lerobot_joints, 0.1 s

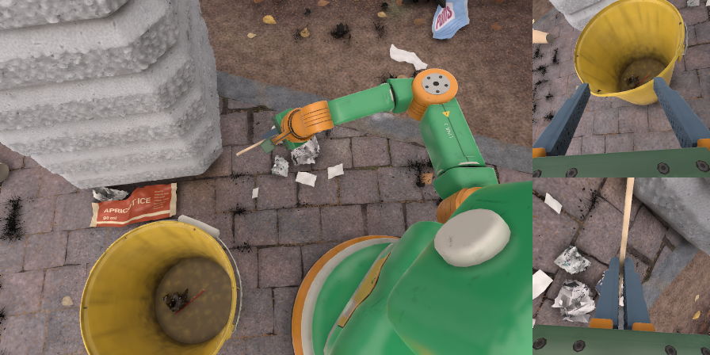R joints 91 53 -98 104 -117 63 -11, 480 -191 150, 52 4 -86, 81 -35 47, 4. L joints 101 123 -54 112 132 -90 131, 256 328 364, 67 -39 -63, -68 -68 -29, 80. Torso joints 15. Camera 227 98 846, 25 -27 -93, -79 -62 -4
{"right_j1.pos": 90.5, "right_j2.pos": 52.8, "right_j3.pos": -97.7, "right_j4.pos": 104.3, "right_j5.pos": -116.8, "right_j6.pos": 63.0, "right_j7.pos": -11.0, "right_grip.pos": 5, "left_j1.pos": 101.0, "left_j2.pos": 122.9, "left_j3.pos": -54.3, "left_j4.pos": 111.6, "left_j5.pos": 131.8, "left_j6.pos": -90.0, "left_j7.pos": 131.1, "left_grip.pos": 100, "t1.pos": 15.2}

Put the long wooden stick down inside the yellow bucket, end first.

{"right_j1.pos": 95.0, "right_j2.pos": 49.5, "right_j3.pos": -92.0, "right_j4.pos": 104.3, "right_j5.pos": -109.6, "right_j6.pos": 68.2, "right_j7.pos": -4.0, "right_grip.pos": 2, "left_j1.pos": 101.0, "left_j2.pos": 122.9, "left_j3.pos": -54.3, "left_j4.pos": 111.5, "left_j5.pos": 131.9, "left_j6.pos": -90.0, "left_j7.pos": 131.1, "left_grip.pos": 100, "t1.pos": 15.2}
